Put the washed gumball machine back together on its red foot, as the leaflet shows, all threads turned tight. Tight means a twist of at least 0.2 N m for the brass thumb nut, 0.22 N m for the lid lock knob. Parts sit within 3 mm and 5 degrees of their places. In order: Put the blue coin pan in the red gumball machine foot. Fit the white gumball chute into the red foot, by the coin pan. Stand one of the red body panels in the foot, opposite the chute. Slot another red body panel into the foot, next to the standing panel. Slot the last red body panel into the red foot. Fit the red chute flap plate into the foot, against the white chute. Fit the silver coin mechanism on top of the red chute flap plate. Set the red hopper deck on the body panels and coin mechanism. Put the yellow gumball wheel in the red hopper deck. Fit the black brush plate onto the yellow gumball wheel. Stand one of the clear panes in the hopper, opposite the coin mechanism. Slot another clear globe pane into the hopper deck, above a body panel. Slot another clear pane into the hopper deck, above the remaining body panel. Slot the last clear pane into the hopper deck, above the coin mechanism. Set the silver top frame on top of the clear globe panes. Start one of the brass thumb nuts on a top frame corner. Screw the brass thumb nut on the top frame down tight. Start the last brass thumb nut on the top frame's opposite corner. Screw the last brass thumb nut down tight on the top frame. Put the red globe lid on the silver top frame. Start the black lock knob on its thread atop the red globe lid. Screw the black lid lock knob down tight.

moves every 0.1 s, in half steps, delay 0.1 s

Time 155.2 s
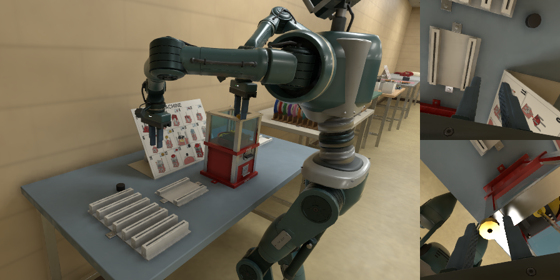C519 R532561491501600500448500585036e568472548 L456590481500600501423500563026e476508413

R500500500502380499500e494528515
R500500500499380498500
R500500500499382498500
R498500501500382500500e496524511
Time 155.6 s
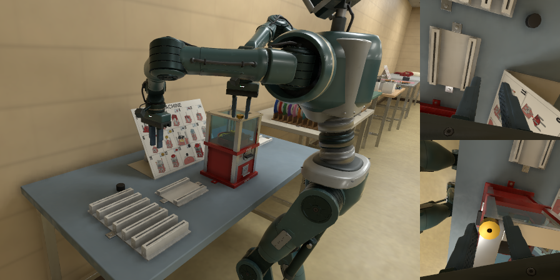C519 R532561491501600500401501514036e567479552 L456590481500600501423500563026e476508413

R500500500500380500500
R500500500500380500500
R500502500500380500500
R500502500500382500500e497520505
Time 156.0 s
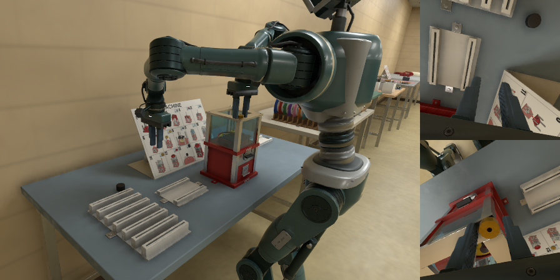C519 R532561491500600500426500433036e566485555 L456590481500600501423500563026e476508413

R500500500502382499500
R500498500502380499500
R500500500500388500500
R500502500500430500500
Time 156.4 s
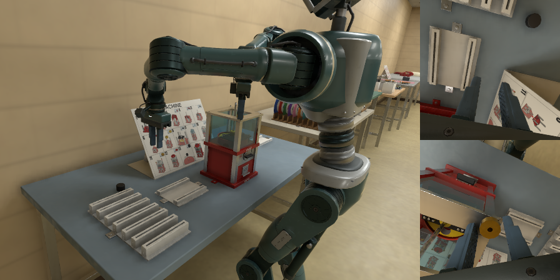C519 R532561491500600500504500400036e565489556 L456590481500600501423500563026e476508413

R500500500500474500500
hold
R500500500
hold
